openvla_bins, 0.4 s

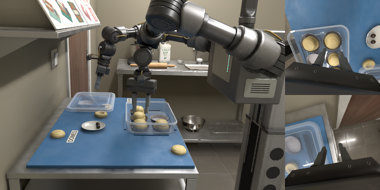R -250 -52 1418, -30 92 26, -6 -29 96, 40. L -7 57 1026, -5 98 21, -96 -11 26, 40. Base. Camera 430, 4 -96 -28

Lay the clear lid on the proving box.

128 128 128 128 128 128 93 88 123 137 118 182 148 94 128 128 128
